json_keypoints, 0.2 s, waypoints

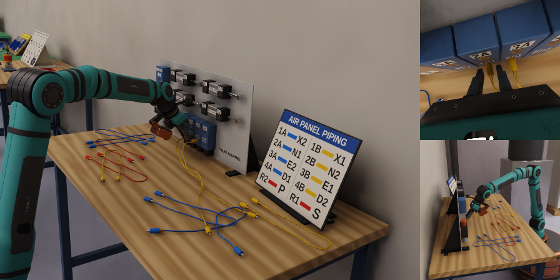R 744 465 79, 55 12 -83, 22 -98 0, 29. Base. Camera 193 -1059 617, 38 87 -32, 92 -38 5
{"arm": {"points": [678.5, 450.8, 179.0, 738.6, 488.9, 79.4, 749.2, 441.5, 79.4]}, "base": [0.0, 0.0, 0.000]}

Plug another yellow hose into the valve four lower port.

{"arm": {"points": [676.6, 451.1, 181.2, 736.7, 489.0, 81.5, 747.1, 441.6, 81.5]}, "base": [0.1, 0.0, 0.000]}
